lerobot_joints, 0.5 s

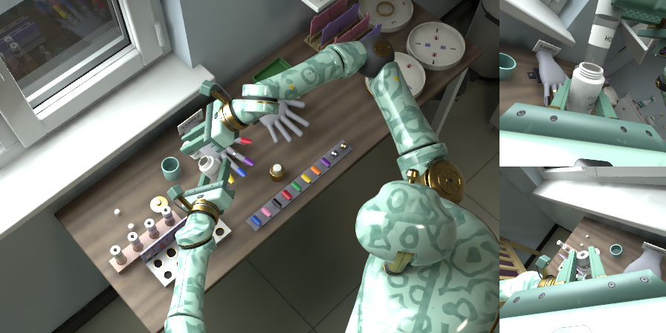R joints -40 134 82 104 -111 58 35, 685 -129 1004, 68 43 -60, 37 -90 -22, 22. L joints 119 17 -106 88 27 10 -82, 631 -148 904, 21 -96 -18, -79 -27 55, 41. Torso joints 102. Base. Camera 247 446 2164, 22 -43 -88, -92 -39 -4
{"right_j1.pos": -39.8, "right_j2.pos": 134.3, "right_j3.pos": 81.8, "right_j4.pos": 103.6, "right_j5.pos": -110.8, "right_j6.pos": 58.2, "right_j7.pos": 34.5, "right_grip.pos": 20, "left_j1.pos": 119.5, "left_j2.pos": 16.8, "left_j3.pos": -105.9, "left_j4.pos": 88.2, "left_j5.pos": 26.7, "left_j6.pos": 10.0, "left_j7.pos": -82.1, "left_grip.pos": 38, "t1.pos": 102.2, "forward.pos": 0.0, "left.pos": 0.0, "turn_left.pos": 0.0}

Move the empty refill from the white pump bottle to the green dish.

{"right_j1.pos": -39.7, "right_j2.pos": 134.9, "right_j3.pos": 81.7, "right_j4.pos": 103.4, "right_j5.pos": -111.2, "right_j6.pos": 58.3, "right_j7.pos": 34.9, "right_grip.pos": 16, "left_j1.pos": 119.4, "left_j2.pos": 17.3, "left_j3.pos": -105.8, "left_j4.pos": 88.5, "left_j5.pos": 26.6, "left_j6.pos": 10.2, "left_j7.pos": -82.3, "left_grip.pos": 28, "t1.pos": 102.2, "forward.pos": 3.3, "left.pos": 18.5, "turn_left.pos": 0.5}
